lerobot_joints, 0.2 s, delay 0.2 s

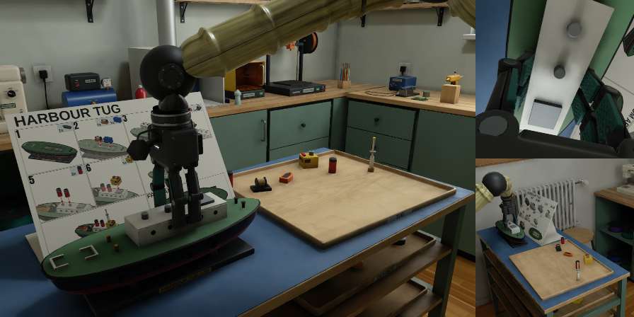R joints 129 28 46 96 -56 -68 -21, 782 -134 113, 0 0 -100, 93 -37 0, 56. Torso joints 545. Camera 363 333 407, 50 -80 -31, -85 -53 -1
{"j1.pos": 128.5, "j2.pos": 28.4, "j3.pos": 46.5, "j4.pos": 95.7, "j5.pos": -56.5, "j6.pos": -68.0, "j7.pos": -20.6, "grip.pos": 50, "t1.pos": 545.3}

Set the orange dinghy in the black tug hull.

{"j1.pos": 128.1, "j2.pos": 28.8, "j3.pos": 47.1, "j4.pos": 95.7, "j5.pos": -56.8, "j6.pos": -68.5, "j7.pos": -20.5, "grip.pos": 61, "t1.pos": 545.1}
